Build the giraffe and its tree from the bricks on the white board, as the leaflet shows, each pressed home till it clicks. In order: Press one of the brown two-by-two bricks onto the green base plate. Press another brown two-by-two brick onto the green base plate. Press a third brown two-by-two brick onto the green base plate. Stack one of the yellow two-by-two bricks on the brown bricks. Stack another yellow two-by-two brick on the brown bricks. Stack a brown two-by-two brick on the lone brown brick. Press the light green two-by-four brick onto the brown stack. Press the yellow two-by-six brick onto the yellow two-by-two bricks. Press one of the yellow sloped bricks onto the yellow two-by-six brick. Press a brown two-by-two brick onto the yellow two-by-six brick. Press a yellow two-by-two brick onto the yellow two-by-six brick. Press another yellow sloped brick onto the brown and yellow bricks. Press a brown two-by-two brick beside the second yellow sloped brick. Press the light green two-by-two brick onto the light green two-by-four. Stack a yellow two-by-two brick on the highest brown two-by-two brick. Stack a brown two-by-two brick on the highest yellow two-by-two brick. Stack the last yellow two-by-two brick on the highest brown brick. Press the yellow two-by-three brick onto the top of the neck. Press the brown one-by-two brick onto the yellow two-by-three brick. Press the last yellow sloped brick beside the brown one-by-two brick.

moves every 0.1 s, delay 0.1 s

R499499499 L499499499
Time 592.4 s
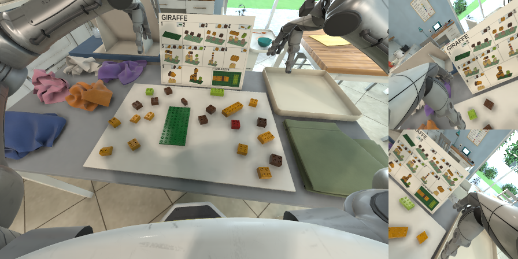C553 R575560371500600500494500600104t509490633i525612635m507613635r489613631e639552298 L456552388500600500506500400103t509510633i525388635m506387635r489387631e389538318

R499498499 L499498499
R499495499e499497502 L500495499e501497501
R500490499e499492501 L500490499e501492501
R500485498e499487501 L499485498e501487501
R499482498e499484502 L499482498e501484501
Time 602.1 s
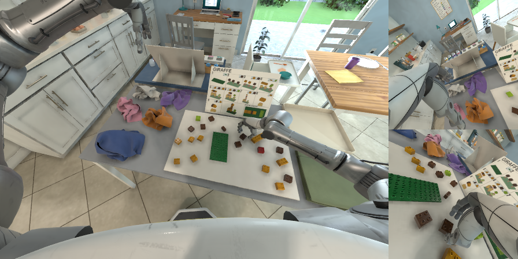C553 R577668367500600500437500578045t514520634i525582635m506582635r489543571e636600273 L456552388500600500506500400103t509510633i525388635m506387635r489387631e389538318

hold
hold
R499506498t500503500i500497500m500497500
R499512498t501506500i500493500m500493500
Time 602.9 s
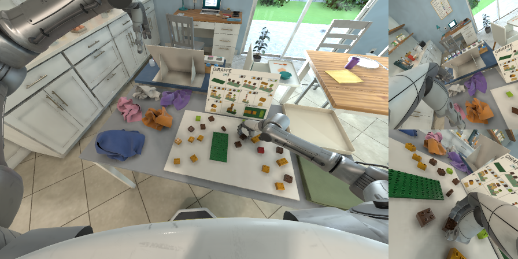C553 R576673367500600500437500578029t515527635i526573636m506573635r489543571e634602273 L456552388500600500506500400103t509510633i525388635m506387635r489387631e389538318

Rt503530489i498487496m500487495
Rt503530489i498485496m500486495r500500497
R499498499t503530489i498483495m499484494r500500497
R499496499t503530489r500500497
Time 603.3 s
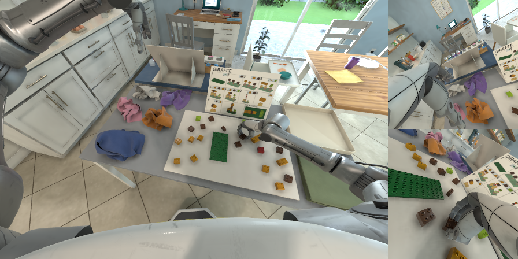C553 R576673367500600500437500578026t515530634i525572635m507572635r489544568e634603273 L456552388500600500506500400103t509510633i525388635m506387635r489387631e389538318

R497488498500499500500t503529489r500500497
R494479496500497500500t503530489i498484495r500501497
R484474492501492500500t503529489m500485494r500501497
R474474486500487500500t502529490m500486495r500501497
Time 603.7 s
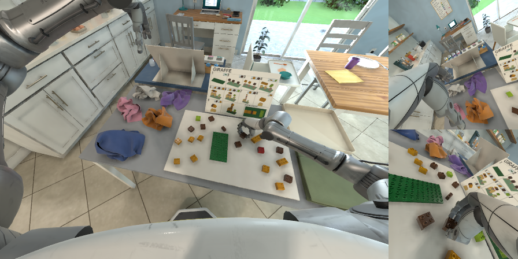C553 R575667366500600500435500576026t515530634i525572635m506572635r489544564e636600273 L456552388500600500506500400103t509510633i525388635m506387635r489387631e389538318

R460480479500480500500t502528490i498485496
R450487475500474500500t502528490r500501498
R445499472499472500500t502527491
R445509472499472500500t502527491i498486496r500502499
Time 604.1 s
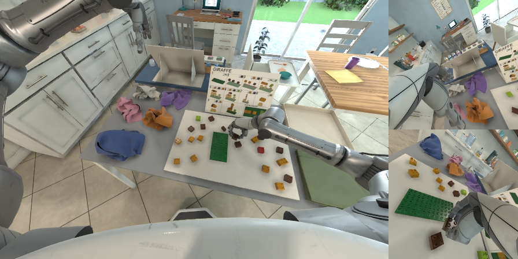C553 R560660359501600501417500556026t515530634i525572635m507572635r489545561e636596278 L456552388500600500506500400103t509510633i525388635m506387635r489387631e389538318

R453514476499476501500t502526491m499487495
R464514481499481501500t502525491
R478514488499488500500t501524492i499487496
R489512494500494500500t501524492m500488495
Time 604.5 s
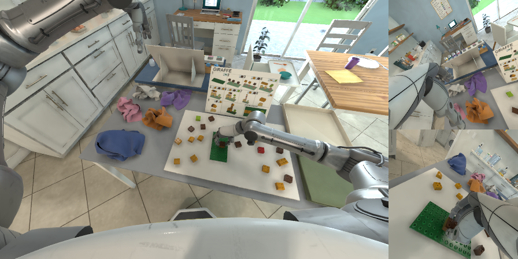C553 R539666348500600500402500522026t515530634i525572635m506572635r489547560e629599287 L456552388500600500506500400103t509510633i525388635m506387635r489387631e389538317

R495509498t501524492
Rt501524492
R499501499t501524492
Rt501525492
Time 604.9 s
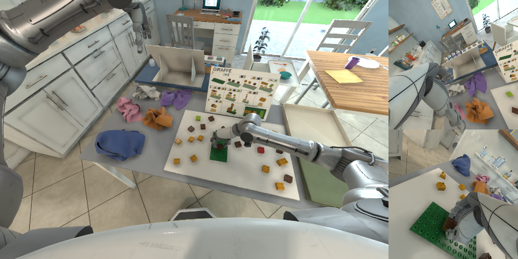C553 R538669348500600500402500519026t515530634i526571635m507572635r489547560e627602288 L456552388500600500506500400103t509510633i525388635m506387635r489387631e389538318

Rt501525491
Rt501525491
Rt501525491
Rt501526491i498487496m499487495
Rt502528491i498486496
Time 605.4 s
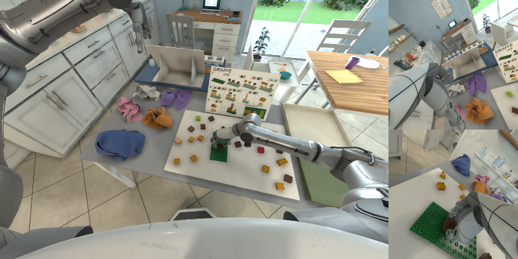C553 R538670347500600500402500519026t515530634i526571635m507572635r489547560e627602288 L456552388500600500506500400103t509510633i525388635m506387635r489387631e389538317

R501499498500501500500t502528491m499486495
R501499498500502500500t502528491
Rt502528491
R499500499t501527491m500487495
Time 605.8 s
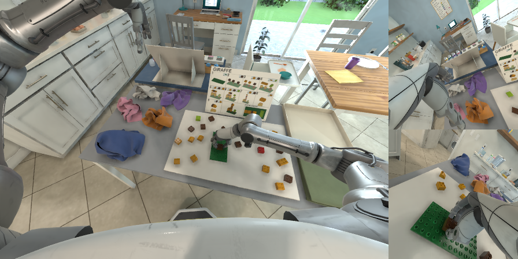C553 R538670347500600500402500521026t515530634i526571635m507572635r489547560e627602287 L456552388500600500506500400103t509510633i525388635m506387635r489387631e389538318

R499502500t501526491i498487496
R499503500t501525491m500488495
R499504499t501525491
R500506499t501525492
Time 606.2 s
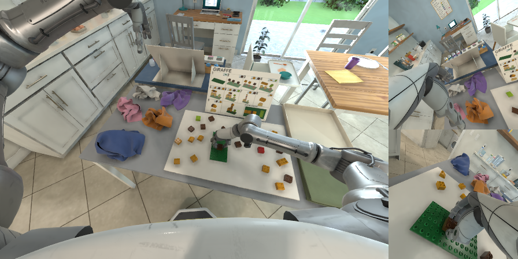C553 R538670347500600500402500521026t515529634i525571635m507572635r489547560e627602288 L456552388500600500506500400103t509510633i525388635m506387635r489387631e389538318

R501507498t502528491
R501508498t502530490i498486496m499486495
Rt502531489
Rt502531489
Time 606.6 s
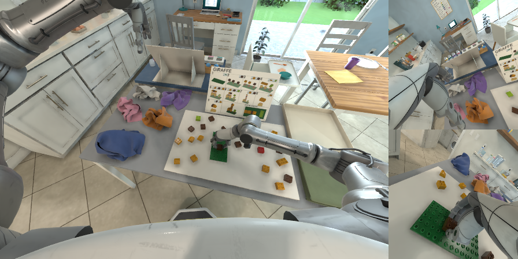C553 R538671348500600500402500521025t515529634i525571635m507571634r489547560e627603288 L456552389500600500506500400103t509510633i525388635m506387635r489387631e389538318

Rt502531489i499485496
Rt502531489
Rt501524493i499489497m499490497
R500505498t500508498i499496499m500496499
R500503498t500499500i499500500m500501500
R500501499i499501500
R500499499i499501500m500501500
R499497499t500499500i500501500m500501500
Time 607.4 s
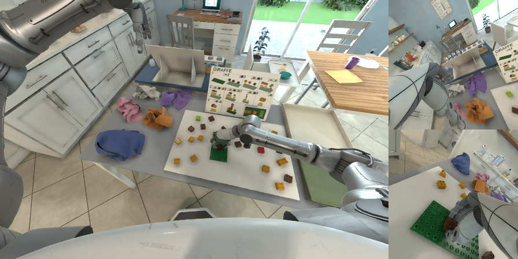C553 R538672348500600500402500521029t515527634i525572635m507573635r489547560e627603287 L456552388500600500506500400103t509510633i525388635m506387635r489387631e389538318

R500495499t500498500i500503500m500503500
R501488498500499500500t499494500i500507500m500507500r500499503
R504482497500498500500t499493500i500508500m500508500r500497506
R513478492500494500500r500497507
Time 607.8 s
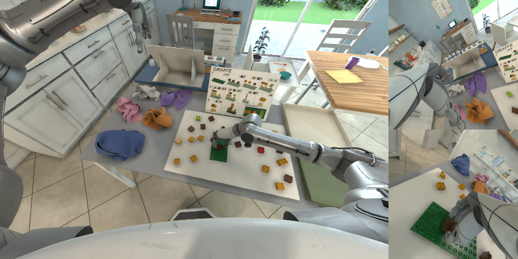C553 R538668347500600500402500520038t514523634i525577635m507578635r489546562e627602288 L456552388500600500506500400103t509510633i525388635m506387635r489387631e389538318

R523478486500489500500r500498507
R534480480500485500500r500499505
R542483475499481500500
R551486471499477500500r500500502
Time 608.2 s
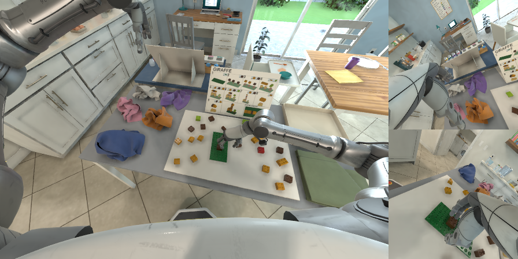C553 R550660341500600501400500503046t513519634i525582635m507582635r489543570e636590286 L456552388500600500506500400103t509510633i525388635m506387635r489387631e389538317

R558489468499474500500
R561493466499473500500
R561497465498473500500
R561501465498472499500
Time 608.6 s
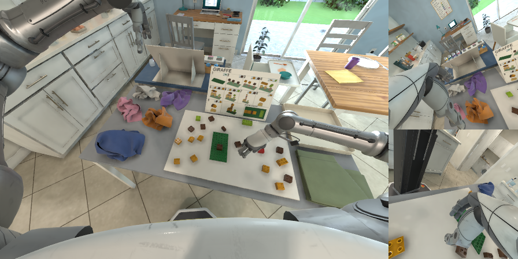C553 R574656327500600502406500466046t513519634i525582635m507582635r489543571e646574277 L456552388500600500506500400103t509510633i525388635m506387635r489387631e389538318

R561505466499472499500
R560508467499473499500
R557510468498475499500
R549511471498478499500
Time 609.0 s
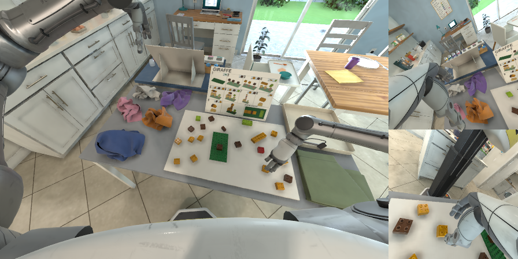C553 R600659314499600501427500432046t513519634i525582635m507582635r489543571e651564269 L456552388500600500506500400103t509510633i525388635m506387635r489387631e389538318

R542511475499481499500
R534510480500484499500
R526510484500487499500
R516510490499492499500
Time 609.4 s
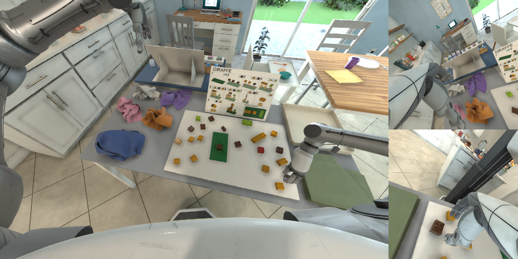C553 R616664304499600501447500415046t513519634i525582635m507582635r489543571e653561264 L456552388500600500506500400103t509510633i525388635m506387635r489387631e389538318

R508510494
R502507497500499499500
R500503498
hold
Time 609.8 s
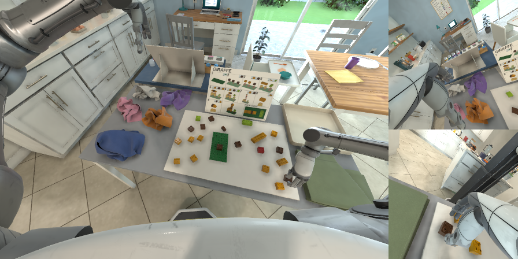C553 R620668302500600500451500413046t513519634i525582635m507582635r489543571e653563264 L456552388500600500506500400103t509510633i525388635m506387635r489387631e389538318

R499499499
hold
hold
R500506501500499500500t500503500i500497500m499497500
R501512501t501507500i500493500m499494500
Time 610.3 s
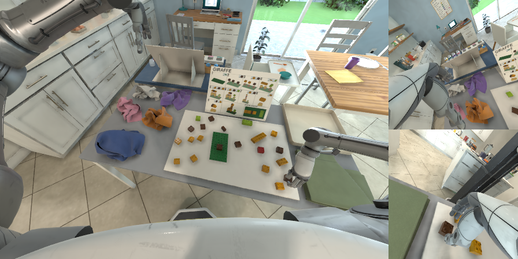C553 R620668302500600500451500413046t513519634i525582635m507582635r489543571e653563264 L456552388500600500506500400103t509510633i525388635m506387635r489387631e389538318

R501512500500499499500t502510500i500490500m500491500
R500507499t502511500i500490500m500489500
R499503499t501505500i500495500m500496500
Rt500498500i500499500m500501500
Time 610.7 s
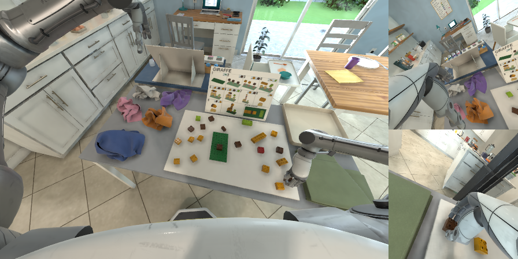C553 R620672303500600500453500412029t515528634i525573636m507573635r489543571e652567265 L456552388500600500506500400103t509510633i525388635m506387635r489387631e389538318

Rt501510497i499494498m500496498r500500499
Rt502523493i499488496m500490496r500500497
R499498500t503532489i498484495m499485495
R499496500t503530489r500500497
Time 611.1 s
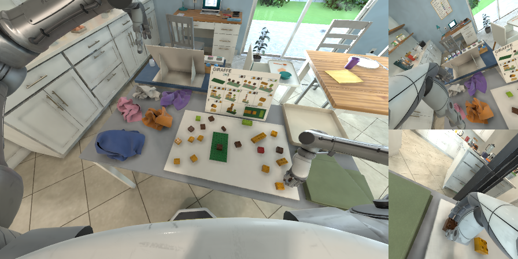C553 R620673303500600500453500412026t515529634i526571635m507572634r489543569e652567265 L456552388500600500506500400103t509510633i525388635m506387635r489387631e389538318

R498489500t503531489i498484495m499486495r500500497
R495482502500502500500t503530489i498483495r500500497
R486478510500506500500t503530489r500500497
R475478518500511500500t503530489r500501497
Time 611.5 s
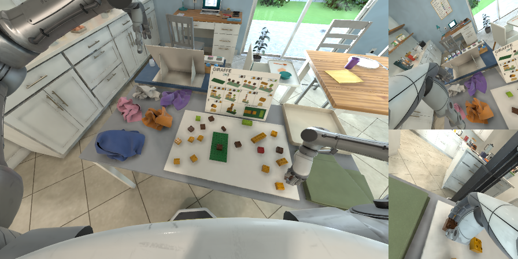C553 R619668304501600500451500413026t515530634i526571635m507572635r489543566e652564265 L456552388500600500506500400103t509510633i525388635m506387635r489387631e389538318

R465476528500516500500t503529490i498484495r500501497
R456476535500520501500t502528490m499487495r500501497
R449480541500523501500t502527491i498485495
R445485543501525501500t502526491m499488495r500501498e488517526
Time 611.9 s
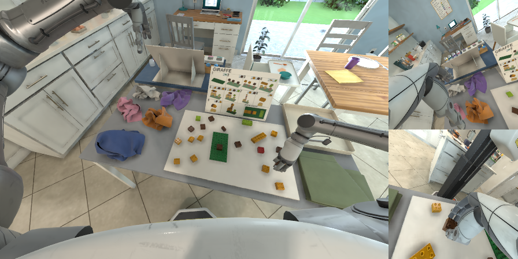C553 R603658317501600500430500428026t515529634i526571635m507571635r489545562e651564269 L456552388500600500506500400103t509510633i525388635m506387635r489387631e389538318

R442491545501527501500t502526492i498486496e485520529
R441495546501527500500t502525492r500502499
R442499546501527500500t502525492
R442503546501527501500t502525492
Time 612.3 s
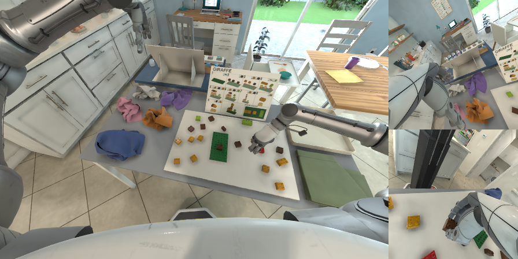C553 R579655337501600499408501460026t515529634i526571635m506571635r489546560e645572281 L456552388500600500506500400103t509510633i525388635m506387635r489387631e389538318

R443508544501526501500t502525492m500489496
R446512542502525501500t502526492
R451515538502522501500t502526492
R457517532502519500500t502526492
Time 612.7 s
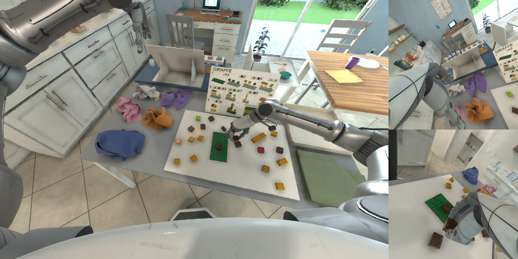C553 R556659355500600498400500496026t515529634i526571635m507571635r489547560e634584292 L456552388500600500506500400103t509510633i525388635m506387635r489387631e389538317

R465516526502516500500t502525492
R474515519502512500500t502525492
R485514511502507500500t502525492
R493513505502504500500t502525492
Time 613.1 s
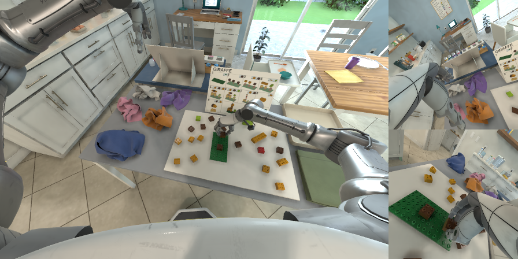C553 R543666366500600498401500517026t515529634i526571635m507571635r489547560e623594299 L456552388500600500506500400103t509510633i525388635m506387635r489387631e389538317

R497510501t502525492
R498505500t502525492
Rt502525492
Rt502525492
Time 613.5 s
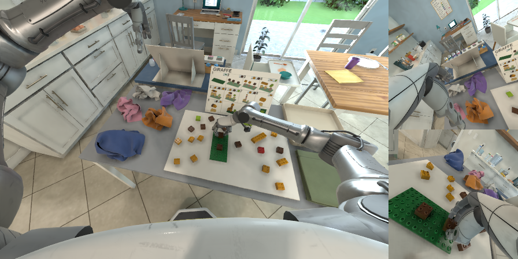C553 R541669367500600500402500519026t515529634i526571635m507571635r489547560e621597300 L456552388500600500506500400103t509510633i525388635m506387635r489387631e389538317

Rt502525492
Rt502525492
Rt502525492
Rt502525492
Rt502525492
R500499498t502525492
R501499497t502525492
R500499497t502525492
R500499497t502525492
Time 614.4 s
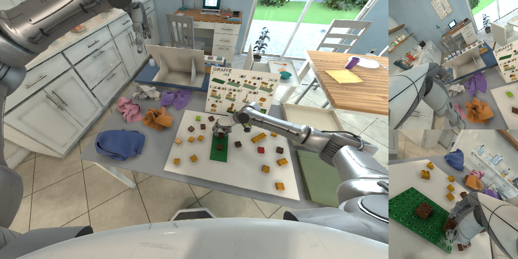C553 R542669367500600500402500519026t515529634i526571635m507571635r489547560e621597299 L456552388500600500506500400103t509510633i525388635m506387635r489387631e389538317

R499500498t502525492
Rt502525492
R499501500t502525492
R499503501t502525492
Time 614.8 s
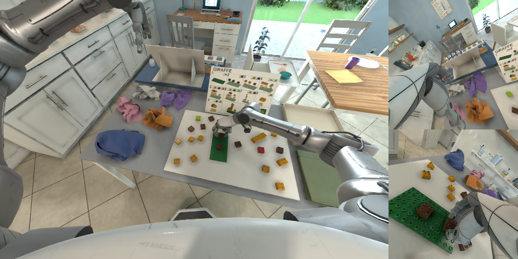C553 R541670366500600500402500519026t515529634i526571635m507571635r489547560e621597299 L456552388500600500506500400103t509510633i525388635m506387635r489387631e389538317

R499504500t502525492
R500506498t502525492
R500508498t502525492
R500508499t502526492
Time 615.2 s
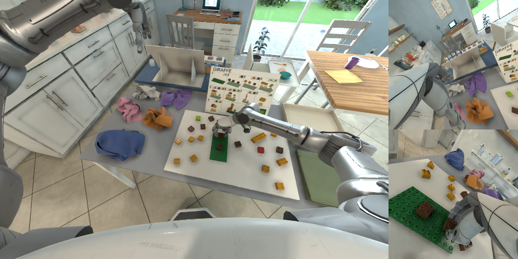C553 R541671367500600500402500519026t515529634i526571635m507571635r489547560e621598300 L456552388500600500506500400103t509510633i525388635m506387635r489387631e389538318

Rt502526491
Rt502528490i498485495m499488495
Rt502528490
Rt503530489
Rt502524493i498488497m500491497
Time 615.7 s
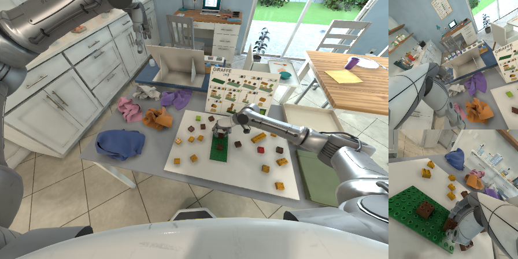C553 R541671367500600500402500519025t515529633i526570635m507571634r489547560e620598300 L456552389500600500506500400103t509510633i525388635m506387635r489387631e389538318

R500505499t501508498i499496499m500497499
R500503499t500499500i500501500m500501500
R500501499
R500499499i500501500m500501500
R500497499t500499500i500501500m500501500
R499494499t500498500i500503500m500503500
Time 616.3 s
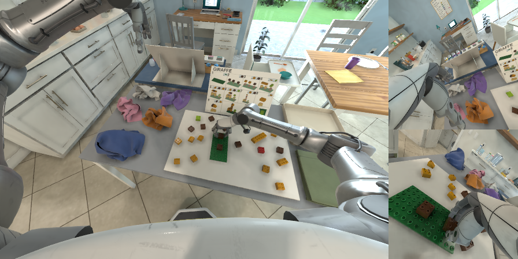C553 R541672367500600500402500519030t515526634i526572635m507572634r489547560e620598299 L456552388500600500506500400103t509510633i525388635m506387635r489387631e389538317

R499487501500502500500t499494500i500509500m500508501r500499503
R498481505500505500500t499493500i500509500m500508501r500499506
R495479514500511500500t499495500m500506501
R491481525500519500500r500499506
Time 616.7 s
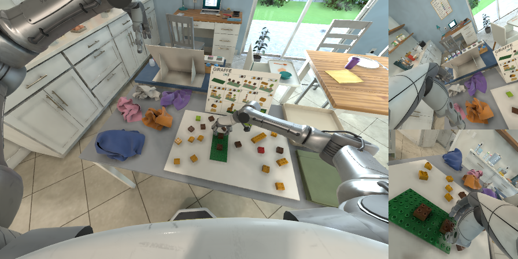C553 R541667368500600500403500522042t514521634i526580635m507579635r489546563e621597300 L456552388500600500506500400103t509510633i525388635m506387635r489387631e389538317

R487486537501528500500m500501500r500498505
R485491545501534500500r500498504
R483498548501537500500r500499503
R483503548501537499500
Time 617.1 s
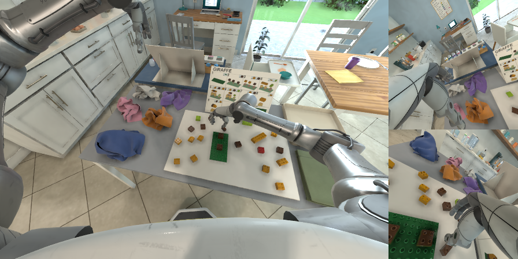C553 R536661383500600499418500557046t513519634i526582635m507581635r489544570e614601303 L456552388500600500506500400103t509510633i525388635m506387635r489387631e389538317

R485507541501532499500
R489509532502525499500
R493511519502516499500
R497511509502508499500
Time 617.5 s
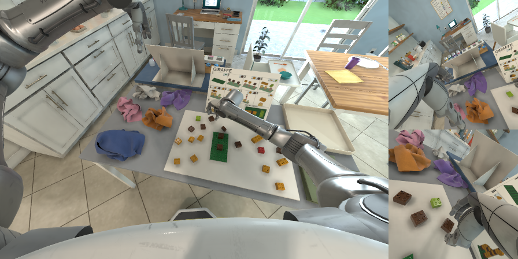C553 R531664400500600498452501588047t513519634i526582635m507582635r489544571e597610308 L456552388500600500506500400103t509510633i525388635m506387635r489387631e389538317

R499508503
R500504500
R500500499501500500500
hold
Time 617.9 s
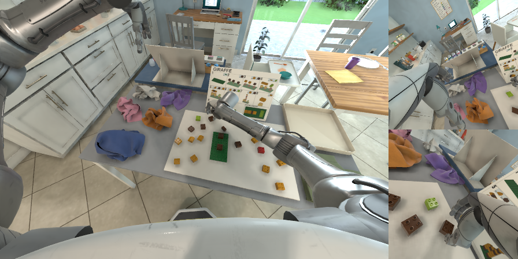C553 R530668403500600499458501591047t513519634i526582635m507582635r489544571e592612309 L456552388500600500506500400103t509510633i525388635m506387635r489387631e389538317

hold
R501506500500501500500t500503500i500497500m500497500
R501513500500502500500t501507500i500493500m500493500
R501513499t502510500i500490500m500490500
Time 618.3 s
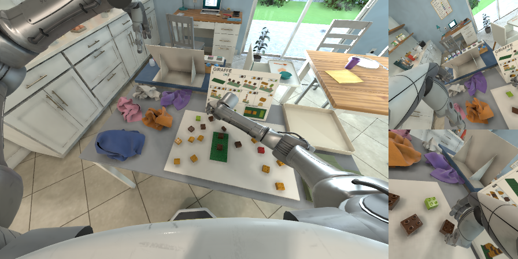C553 R530669404500600500459500591044t514520634i526581635m507580635r489544571e591612308 L456552388500600500506500400103t509510633i525388635m506387635r489387631e389538317

R500508499t502510500i500489500m500490500
R500503499t501508500i500495500m500495500
Rt500498500i499500500m500500499
Rt501510498i499496499m500495498r500500498
Rt502522493i498489497m499489496r500500497
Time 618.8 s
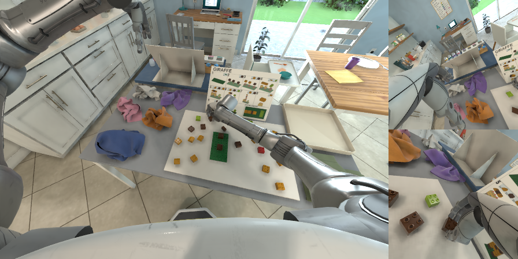C553 R530672404500600500460500592029t515527634i526572636m507572635r489544571e590614308 L456552388500600500506500400103t509510633i525388635m506387635r489387631e389538317

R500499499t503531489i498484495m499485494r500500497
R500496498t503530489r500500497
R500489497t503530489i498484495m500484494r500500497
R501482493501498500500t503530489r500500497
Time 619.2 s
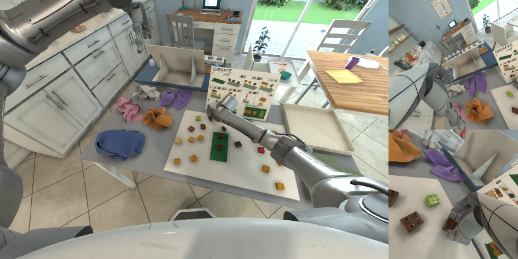C553 R530672404500600500460500592026t515529633i525571635m506571635r489544569e590614308 L456552388500600500506500400103t509510633i525388635m506387635r489387631e389538317

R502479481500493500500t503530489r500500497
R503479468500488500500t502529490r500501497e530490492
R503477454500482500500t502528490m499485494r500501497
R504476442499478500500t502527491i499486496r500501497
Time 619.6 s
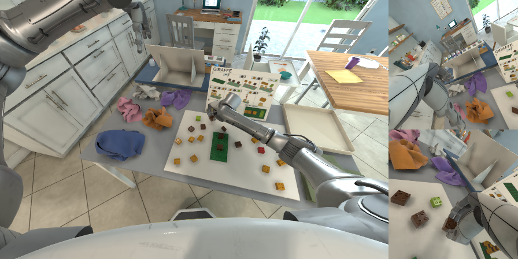C553 R531664396500600501451499587026t515529634i525571635m508571635r489544564e599612305 L456552388500600500506500400103t509510633i525388635m506387635r489387631e389538317

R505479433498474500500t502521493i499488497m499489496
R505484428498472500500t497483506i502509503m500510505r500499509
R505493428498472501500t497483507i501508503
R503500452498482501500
